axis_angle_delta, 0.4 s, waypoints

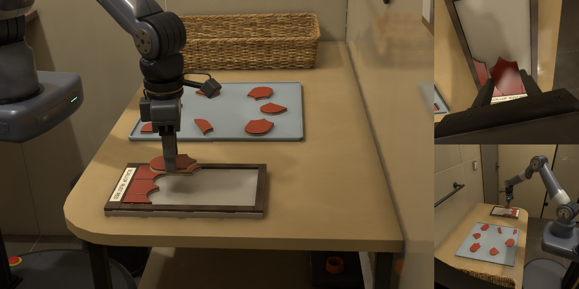R 556 -205 880, 0 2 -100, 35 -94 -2, 55. Base. Camera 971 -1103 1355, -31 85 -42, 95 32 -5

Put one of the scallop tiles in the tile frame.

position: 0.8 -3.5 -2.6; rotation: -0.04 -0.03 -1.00 8.1; gripper: 4.5
base: 0.0 0.0 0.0
